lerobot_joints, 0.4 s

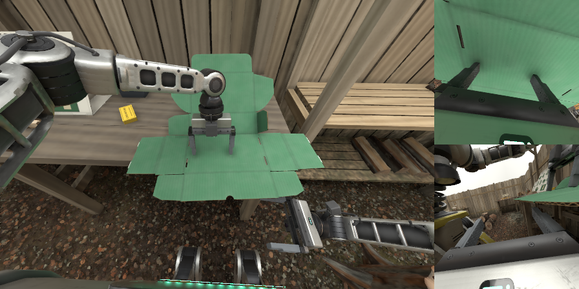R joints 44 63 -111 101 16 68 -164, 228 -125 795, -1 97 25, 100 1 0, 104. L joints 96 15 -108 82 113 -80 66, 419 33 837, -26 -2 -96, 6 -100 0, 110. Torso joints 336. Base. Head 3 48. Camera 117 4 1207, 66 3 -75, 4 -100 0
{"right_j1.pos": 43.9, "right_j2.pos": 63.0, "right_j3.pos": -111.0, "right_j4.pos": 100.8, "right_j5.pos": 15.7, "right_j6.pos": 68.3, "right_j7.pos": -163.8, "right_grip.pos": 94, "left_j1.pos": 95.8, "left_j2.pos": 14.9, "left_j3.pos": -108.2, "left_j4.pos": 82.4, "left_j5.pos": 112.6, "left_j6.pos": -80.3, "left_j7.pos": 65.8, "left_grip.pos": 100, "t1.pos": 335.8, "forward.pos": 0.0, "left.pos": 0.0, "turn_left.pos": 0.0, "pan.pos": 2.5, "tilt.pos": 48.4}

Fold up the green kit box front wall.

{"right_j1.pos": 33.0, "right_j2.pos": 58.0, "right_j3.pos": -93.6, "right_j4.pos": 115.3, "right_j5.pos": 12.6, "right_j6.pos": 44.3, "right_j7.pos": -160.4, "right_grip.pos": 94, "left_j1.pos": 95.2, "left_j2.pos": 14.7, "left_j3.pos": -108.7, "left_j4.pos": 82.3, "left_j5.pos": 112.0, "left_j6.pos": -79.4, "left_j7.pos": 65.9, "left_grip.pos": 100, "t1.pos": 334.8, "forward.pos": 0.1, "left.pos": 0.0, "turn_left.pos": 0.0, "pan.pos": 2.5, "tilt.pos": 48.4}
